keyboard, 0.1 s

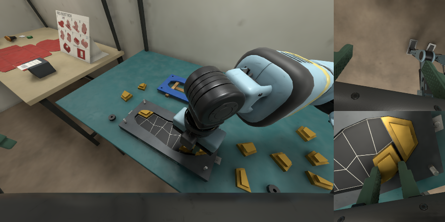R 72 332 129, 1 100 0, 75 -1 -67, 28. L -452 264 107, 0 100 -1, 100 0 0, 110. Base. Head 0 52. Camera 390, 0 78 62, 100 0 0

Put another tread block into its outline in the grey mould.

R> f2 x12
